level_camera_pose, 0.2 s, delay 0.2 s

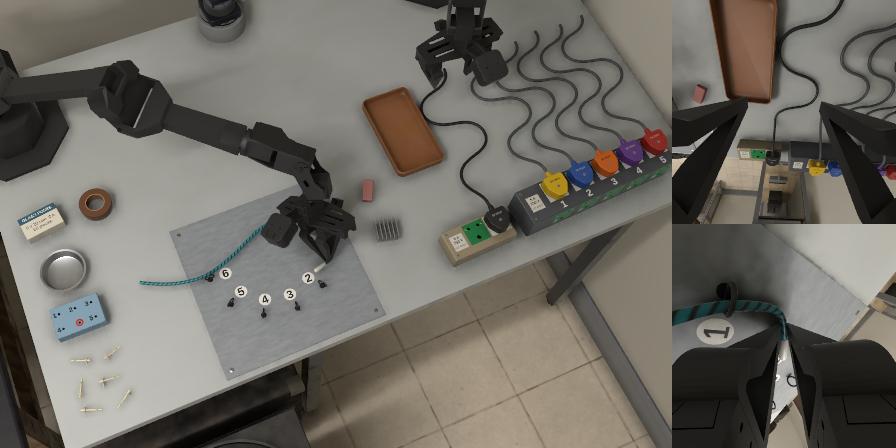R 44 1341 554, 21 85 -48, 74 -46 -49, 5. L 261 1191 844, 4 100 -7, 89 0 46, 66. Camera 1359, 4 91 42, 100 -5 0
R511835388521585452574454451005 L565798461504600493589500546066

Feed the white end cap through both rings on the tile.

R511835389523586455576455454000
